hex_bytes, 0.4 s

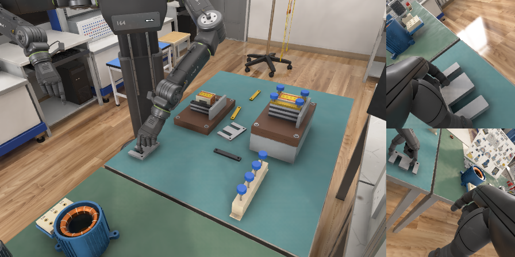R -453 437 807, 0 100 0, 57 0 -82, 47, tips 12 -1 104, 13 79 105, 5 36 62, -9 33 56, -18 33 49. L -178 599 745, -13 99 9, 57 0 83, 39, tips 14 -2 105, 10 -72 105, 5 -37 55, -8 -33 51, -18 -33 46. Base. Camera 617, -2 58 81, 100 3 0

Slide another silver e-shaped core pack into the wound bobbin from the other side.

8037FB7FD8008008006B880080080080080080080080080080080080080080080082290B5AC8497F9624B108008008008008008008007F27D88027F67F27FB7F37F5800800800
